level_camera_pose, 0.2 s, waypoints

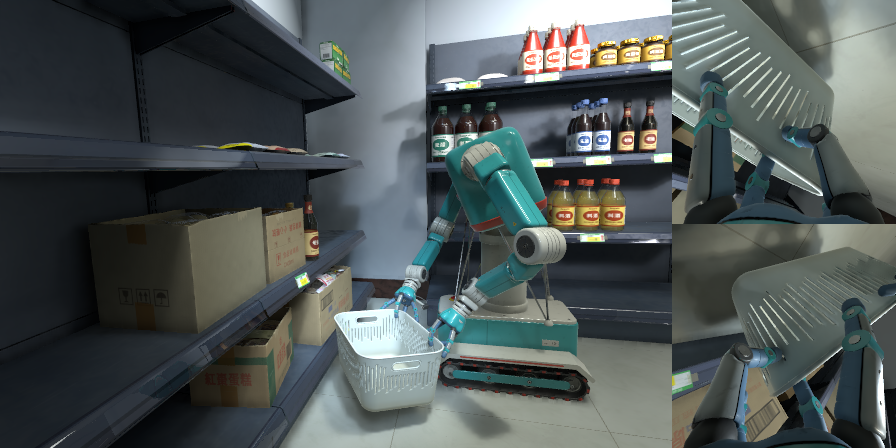R 208 546 1420, -48 58 -66, -32 -82 -48, 2, tips 0 -12 120, 79 0 120, 0 4 121, -76 0 121. L 286 550 1180, -67 74 -8, 74 67 9, 0, tips 0 6 121, 83 0 119, 0 -5 123, -79 0 120. Camera 772, -1 13 99, 100 4 0
R552637605452558434468418452002t500500500i500500500m500500500r500500500 L571637545433574492574567509000t500500500i500500500m500500500r500500500

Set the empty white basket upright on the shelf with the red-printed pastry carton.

R552631605452557433469418453000t500518489i498500501m500469469 L572632545433574492573567509000t500482487i502500499m500537460r504500502
